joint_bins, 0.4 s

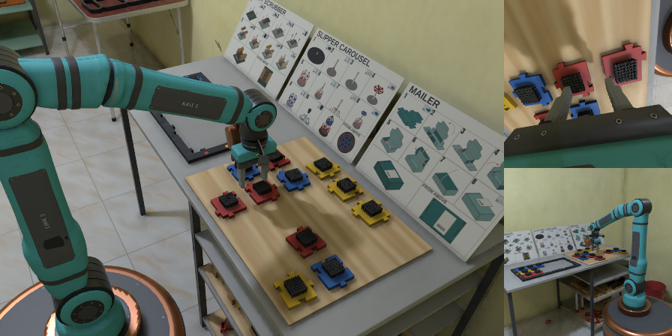R joints 13 -6 122 1 64 -90, 548 -106 78, 1 1 -100, -97 22 -1, 58. Camera -84 -807 893, 52 58 -63, 76 -66 2

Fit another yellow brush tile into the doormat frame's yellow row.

175 127 129 130 128 81 135
